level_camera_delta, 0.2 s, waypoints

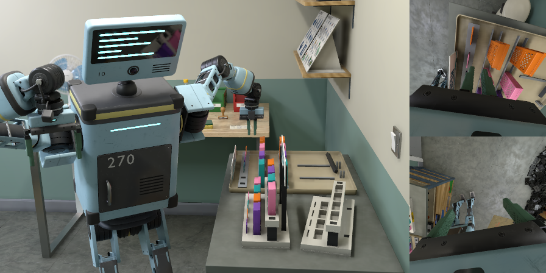R -404 423 1275, -1 100 0, -91 -1 -42, 110. L 206 680 2346, 1 100 0, 99 -1 -13, 17. Base. Camera 833, -1 28 96, 100 3 0

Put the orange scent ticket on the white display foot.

R500500500500500500500 L488526541501499500500 B500500500
